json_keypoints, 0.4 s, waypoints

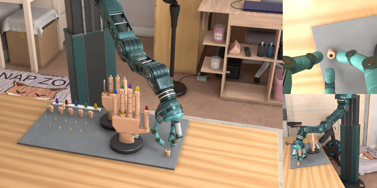R 745 -112 922, 11 -7 -99, -99 -10 -11, 28, tips 0 -22 152, 19 11 152, -19 11 152. Base. Camera 1778 -823 1792, -76 44 -48, 50 87 1
{"arm": {"points": [731.7, -103.2, 1041.4, 769.0, -109.4, 925.0, 721.9, -114.2, 919.9], "thumb": [0.0, -22.2, 152.0], "index": [19.2, 11.1, 152.2], "middle": [-19.0, 11.0, 152.5]}, "base": [0.0, 0.0, 0.000]}

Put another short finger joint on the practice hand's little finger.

{"arm": {"points": [730.3, -102.8, 998.1, 767.8, -108.8, 881.8, 720.9, -113.6, 876.6], "thumb": [0.0, -21.7, 151.9], "index": [18.7, 10.9, 152.2], "middle": [-18.4, 10.8, 152.4]}, "base": [-0.1, 0.0, 0.000]}
